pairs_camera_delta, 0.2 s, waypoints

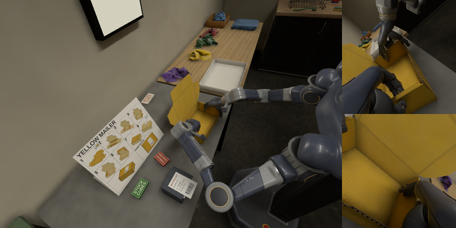R 278 -8 1055, 10 62 78, -82 -39 42, 96, tips 15 -9 123, 24 105 124, 6 106 126, -10 40 66, -21 39 60. L 141 112 936, 16 57 81, -49 76 -44, 11, tips 15 -35 121, 22 -60 123, 6 -61 122, -10 -41 57, -21 -40 52. Base. Camera 834, -8 -68 -72

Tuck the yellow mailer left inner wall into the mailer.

R: position x=+2 y=+11 z=+8 rotation rx=-1.4 ry=+0.5 rz=-0.4 thumb thumb_x=+1 thumb_y=+0 thumb_z=+0 index index_x=+0 index_y=+0 index_z=+0 middle middle_x=+0 middle_y=+0 middle_z=+0 ring ring_x=-1 ring_y=-1 ring_z=+0 little little_x=+0 little_y=+0 little_z=-1 | L: position x=+0 y=+3 z=+2 rotation rx=+5.7 ry=+2.6 rz=-2.7 grip=-11 thumb thumb_x=+4 thumb_y=-29 thumb_z=-12 index index_x=-1 index_y=+12 index_z=-4 middle middle_x=-1 middle_y=+13 middle_z=-5 ring ring_x=+0 ring_y=+0 ring_z=-1 little little_x=+0 little_y=-1 little_z=-1 | base forward=+0 left=+0 turn_left=+0.0
